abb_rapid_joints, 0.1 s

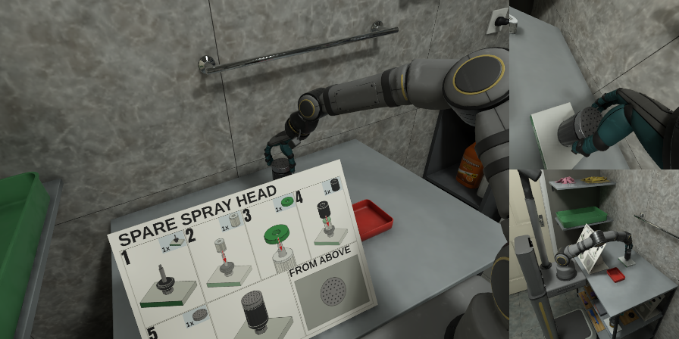R joints 35 54 53 79 -40 33 -6, 630 42 127, -2 -1 -100, 90 43 -2, 63, tips 13 1 105, 17 77 106, 4 77 105. Torso joints 589. Base. Camera 9 337 575, 79 -28 -55, -39 -91 -10
MoveAbsJ [34.6,53.8,52.6,78.6,-39.6,33.0,-6.0], vmax, fine, tool0;
g_MoveTo 63.5;
Set_thumb [12.6,1.1,104.6];
Set_index [17.4,77.2,105.6];
Set_middle [3.6,77.1,105.2];
Set_torso [588.7];
Set_base [0.0,0.0,0.0];

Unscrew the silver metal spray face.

MoveAbsJ [13.3,40.5,25.3,84.1,-47.0,28.3,43.5], vmax, fine, tool0;
Set_thumb [12.4,1.8,104.6];
Set_index [17.4,77.4,105.6];
Set_middle [3.7,76.8,105.2];
Set_base [-0.1,0.0,0.0];
